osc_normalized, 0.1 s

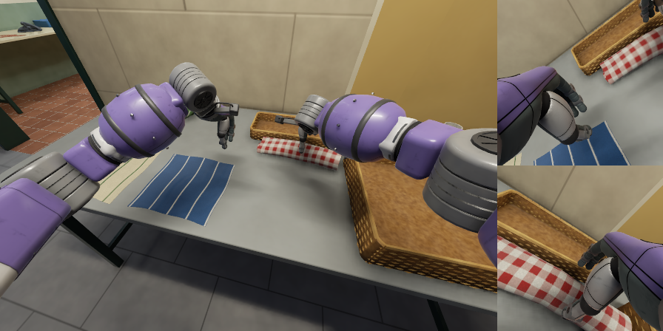R 749 -32 85, 20 -3 -98, 97 -14 20, 71, tips 15 5 125, 21 90 126, 4 94 125, -13 95 122. L 619 201 134, 0 0 -100, -100 0 0, 22, tips 15 -28 124, 21 -65 126, 4 -65 125, -12 -66 122. Base. Head 14 43. Camera 180 21 471, 71 18 -68, 25 -97 0

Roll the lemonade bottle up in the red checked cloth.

[0.005, -0.002, -0.029, 0.002, 0.001, -0.021, -0.64, 0.000, 0.000, 0.000, 0.000, 0.000, 0.000, 0.000, 0.000, 0.000, 0.000, -0.006, 0.000, 0.000, 0.000, 0.000, 0.000, 0.000, 0.000, 0.53, 0.000, 0.000, 0.000, 0.000, 0.000, 0.000, 0.000, 0.000, 0.000, 0.000, 0.000, 0.000, 0.000, 0.000, 0.000, 0.000, 0.000]
